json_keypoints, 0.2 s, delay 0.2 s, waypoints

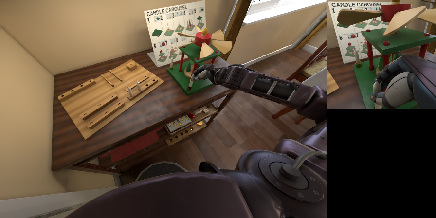R 503 -252 115, 38 56 -74, 86 -50 7, 9, tips 13 26 104, 20 48 105, 5 48 105, -8 34 53, -18 33 48. Base. Camera 119 -18 484, 53 -12 -84, -22 -98 0
{"arm": {"points": [456.9, -319.6, 203.2, 490.1, -245.1, 114.0, 515.5, -259.8, 116.0], "thumb": [12.6, 26.0, 104.3], "index": [19.9, 48.4, 105.4], "middle": [4.9, 47.7, 105.3], "ring": [-8.0, 34.5, 52.6], "little": [-18.0, 32.9, 48.2]}, "base": [0.0, 0.0, 0.000]}

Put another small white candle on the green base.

{"arm": {"points": [456.6, -319.4, 187.2, 493.9, -247.2, 98.3, 511.1, -257.2, 99.7], "thumb": [13.0, 29.6, 103.6], "index": [19.6, 46.9, 104.9], "middle": [4.8, 45.7, 104.4], "ring": [-8.0, 34.5, 52.4], "little": [-17.9, 32.9, 48.6]}, "base": [-0.1, -0.1, 0.000]}
